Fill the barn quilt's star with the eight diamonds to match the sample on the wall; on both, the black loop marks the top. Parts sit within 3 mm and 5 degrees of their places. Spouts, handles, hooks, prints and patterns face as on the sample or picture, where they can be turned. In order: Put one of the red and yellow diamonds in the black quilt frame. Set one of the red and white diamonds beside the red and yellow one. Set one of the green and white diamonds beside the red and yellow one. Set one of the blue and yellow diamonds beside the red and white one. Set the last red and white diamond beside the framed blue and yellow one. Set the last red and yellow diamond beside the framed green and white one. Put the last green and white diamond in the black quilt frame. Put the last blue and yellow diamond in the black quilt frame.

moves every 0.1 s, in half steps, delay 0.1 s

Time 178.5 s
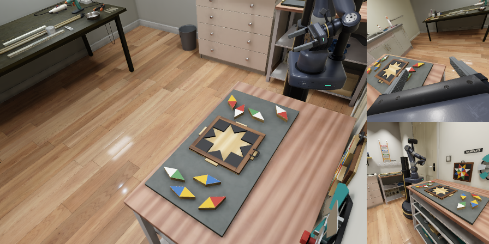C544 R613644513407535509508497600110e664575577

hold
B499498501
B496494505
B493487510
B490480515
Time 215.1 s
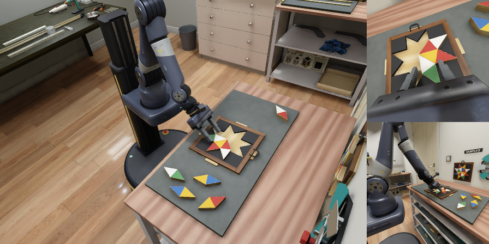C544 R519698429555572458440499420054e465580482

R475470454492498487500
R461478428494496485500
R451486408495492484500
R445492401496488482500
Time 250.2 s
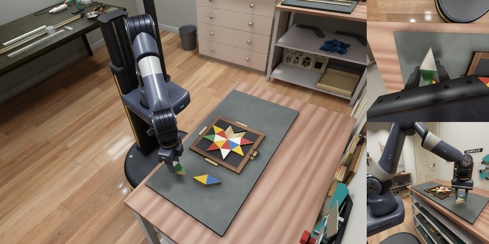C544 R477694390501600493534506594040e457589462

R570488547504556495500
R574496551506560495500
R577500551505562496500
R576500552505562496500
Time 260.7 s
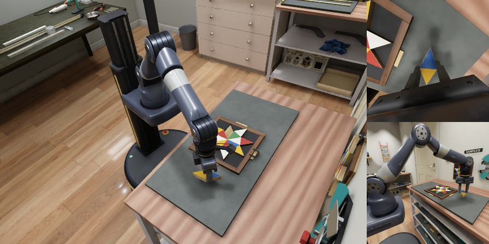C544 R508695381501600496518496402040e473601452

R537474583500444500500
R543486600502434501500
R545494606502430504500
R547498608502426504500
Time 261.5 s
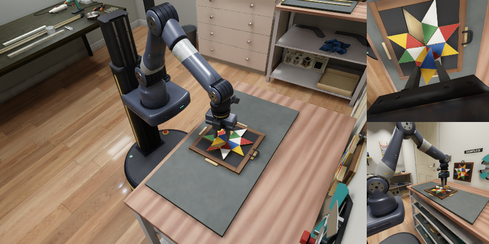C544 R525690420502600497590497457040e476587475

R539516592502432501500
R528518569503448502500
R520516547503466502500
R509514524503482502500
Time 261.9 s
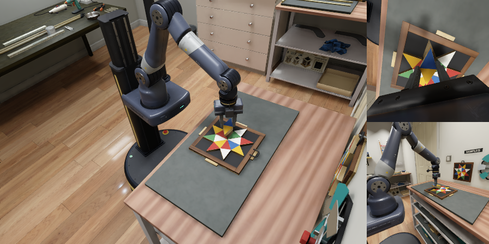C544 R533693438501600498600499501040e480585483

R502510507
hold
hold
R497498500
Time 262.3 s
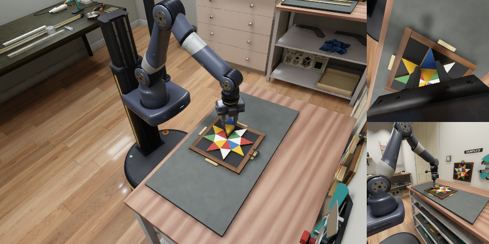C544 R535696442500600500599500513040e482586483

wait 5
R498500499
hold
hold
hold
R498500499500498500500
R498504499
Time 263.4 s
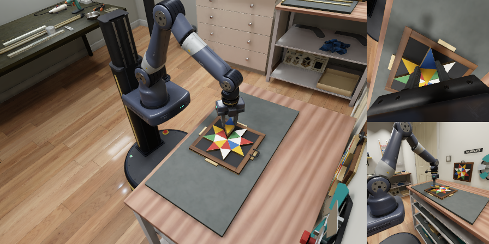C544 R535696442500600500599500513040e482586483

R498508499500498500500
R498510499
R497510498
R496508495
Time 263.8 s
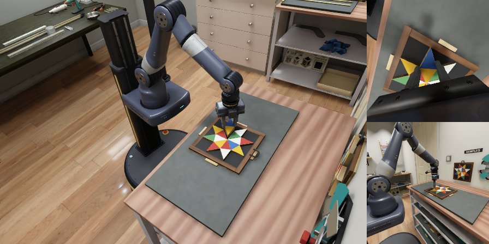C544 R535698442499600500599501514040e483587482

R496506492
R496506492
R496506492
R496506495
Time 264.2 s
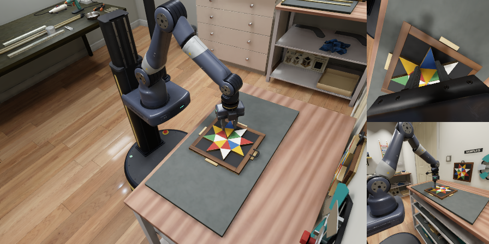C544 R535700440499600500599501514040e483587480

R497506498
R499506502
R499506504
hold
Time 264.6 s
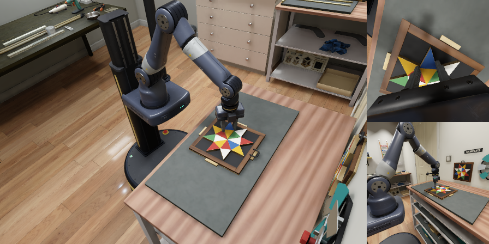C544 R535702440499600500599500514040e484588480

hold
hold
R499502502501500498514
hold
R497502500500500500500
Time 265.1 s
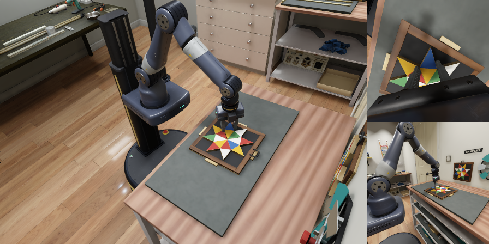C544 R535702440500600500599500514042e484588480

hold
R494496501
R496482499498500496500
R498460499493500492500
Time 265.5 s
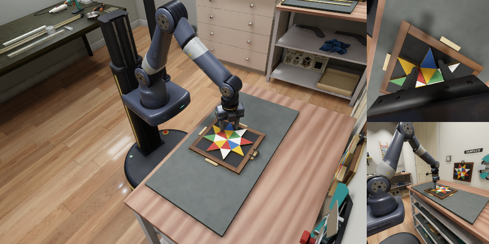C544 R535701440500600500599500515054e484588480

R497434500491500488500
R494416505491500488540
R483410512493500490540
R473416522496500495540
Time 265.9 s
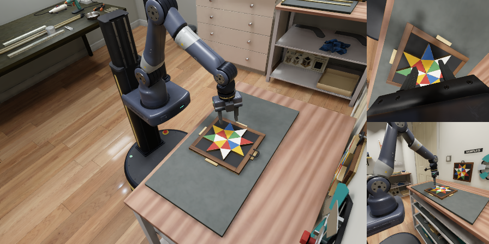C544 R534686441508599493599493515059e475582486

R460436533504500505540
R455460536509500512538
R462482531510500513500
R470494523509500512500
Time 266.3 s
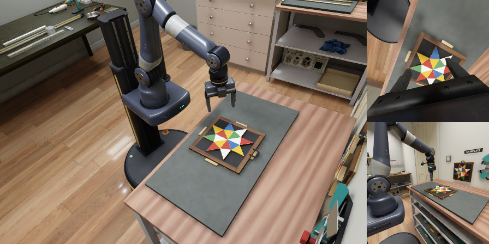C544 R527675447505600495599495515091e465577495

R483500512507500508500
hold
hold
hold
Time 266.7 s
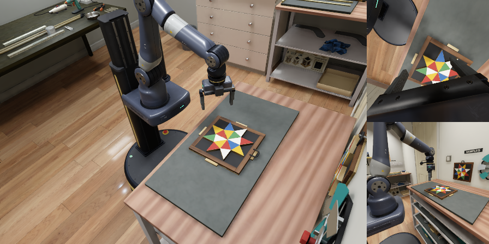C544 R523674450500600500599500514110e464576496

hold
hold
hold
hold
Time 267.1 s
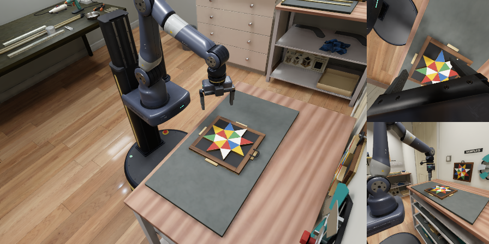C544 R523674450500600500599500514110e464576496

hold
hold
hold
hold
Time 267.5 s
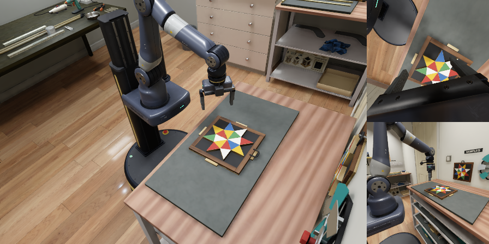C544 R523674450500600500599500514110e464576496

done
